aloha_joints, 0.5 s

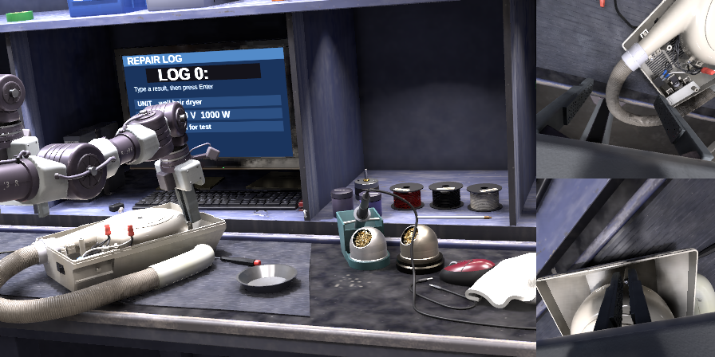R joints 76 10 -1 25 -15 -92 35, 752 -322 980, 15 -8 -98, -50 -87 0, 11. L joints 134 -14 -134 83 -37 48 -167, 508 -80 1078, 0 0 -100, 0 -100 0, 104. Torso joints 735. Camera -829 -1184 1507, 89 38 -24, 37 -92 -10
[2.334, -0.248, -2.338, 1.443, -0.649, 0.838, -2.910, 1.00, 1.324, 0.176, -0.009, 0.443, -0.254, -1.603, 0.608, 0.11, 0.735]

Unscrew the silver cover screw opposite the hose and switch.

[2.334, -0.249, -2.338, 1.442, -0.649, 0.838, -2.909, 1.00, 1.303, 0.133, -0.193, 0.482, 0.104, -1.637, 1.000, 0.11, 0.735]
